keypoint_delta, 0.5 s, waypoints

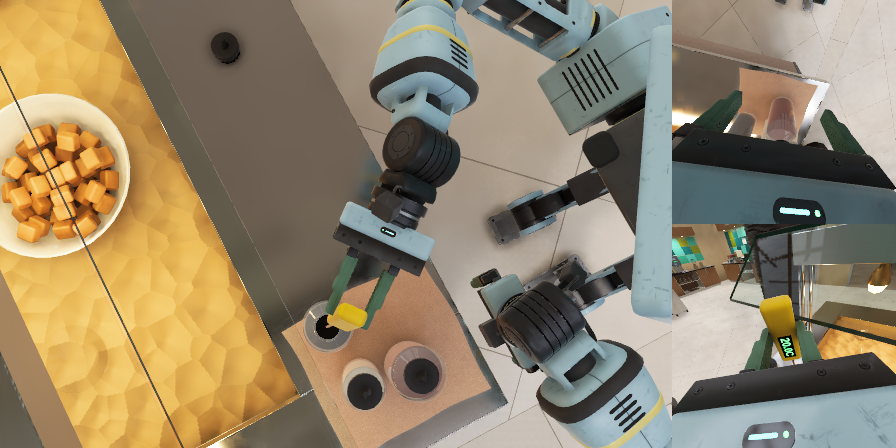R 10 851 1, -41 15 -90, -91 -10 40, 33. L 225 1006 -11, 0 100 0, 46 0 -89, 110. Camera 1259, -1 99 12, 100 1 0

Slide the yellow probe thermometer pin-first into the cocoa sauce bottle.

R478564488474516515532525490 L500500500
